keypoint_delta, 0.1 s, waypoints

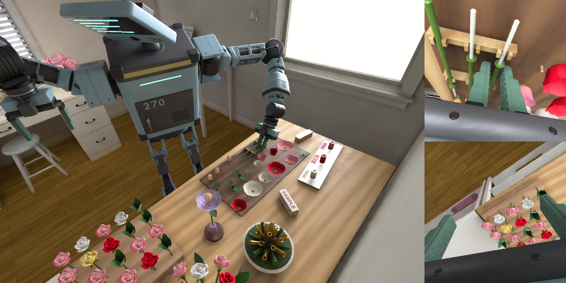R -531 348 533, 0 100 0, 93 0 37, 110. L 181 756 842, -38 86 -33, 66 0 -76, 15. Base. Camera 780, -6 63 77, 100 9 0

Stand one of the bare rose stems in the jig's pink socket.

R500501500500500499500500499 L499500501493500509511500487 B500500500
